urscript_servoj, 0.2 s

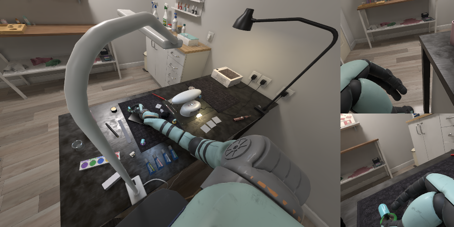R joints 29 24 -15 77 -3 -29 122, 664 -238 20, 69 58 -44, 65 -76 0, 10, tips 12 23 105, 13 55 105, 6 37 62. L joints 5 23 26 127 86 -103 57, 418 311 117, 10 -56 -82, -99 -17 0, 17, tips 13 -24 104, 20 -54 105, 6 -54 106. Torso joints 208. Base. Head -40 41. Camera 144 -54 578, 46 -49 -74, -64 -76 11
servoj([0.4999, 0.4120, -0.2633, 1.3449, -0.0504, -0.5144, 2.1244]) # right
rq_move(222) # right
set_thumb([0.012, 0.023, 0.105]) # right
set_index([0.013, 0.055, 0.105]) # right
set_middle([0.006, 0.037, 0.062]) # right
servoj([0.0791, 0.4041, 0.4535, 2.2235, 1.4968, -1.7896, 0.9871]) # left
rq_move(201) # left
set_thumb([0.013, -0.024, 0.104]) # left
set_index([0.020, -0.054, 0.105]) # left
set_middle([0.006, -0.054, 0.106]) # left
set_torso([0.208])
set_base([0.000, 0.000, 0.0000])
set_head([-0.7063, 0.7110])

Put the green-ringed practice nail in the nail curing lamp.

servoj([0.5195, 0.3961, -0.2609, 1.3163, -0.0626, -0.5099, 2.1224]) # right
rq_move(200) # left
set_middle([0.006, -0.055, 0.105]) # left
set_base([0.000, 0.000, -0.0002])
set_head([-0.7034, 0.7108])
